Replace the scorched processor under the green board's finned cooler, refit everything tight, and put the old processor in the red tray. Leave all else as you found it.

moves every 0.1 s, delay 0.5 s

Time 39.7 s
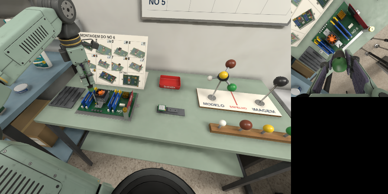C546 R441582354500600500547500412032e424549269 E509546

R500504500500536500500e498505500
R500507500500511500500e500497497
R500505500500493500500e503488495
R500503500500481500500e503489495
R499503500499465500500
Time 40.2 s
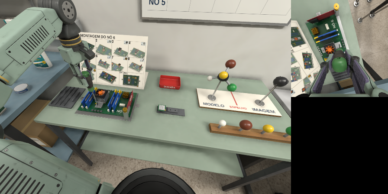C546 R441583354500600500442500419032e424549270 E509546

R500503500499450500500e502494497
R500503499500443500500
R500503499500442500500e500499499
R500503499500441500500
R500503499499443500500e499502500
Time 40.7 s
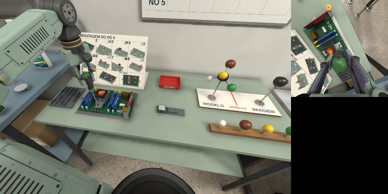C546 R441584354500600500441500419032e424547269 E509546

R501503499500443500500e498505501
R501503500500441500500e499502500
R501503500499442500500e500501501
R501503500500443499500
R501503500500443499500e499503501
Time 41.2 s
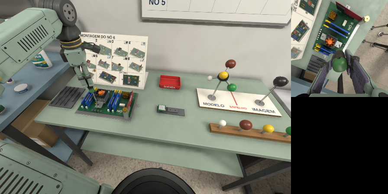C546 R441584354500600500539500408032e425543267 E509546

R501503500500442500500e499503501
R501503501499442500500e500501501
R500503501500443499500e499502501
R500503501500443499500e500500500
R500503501500443500500e499504501
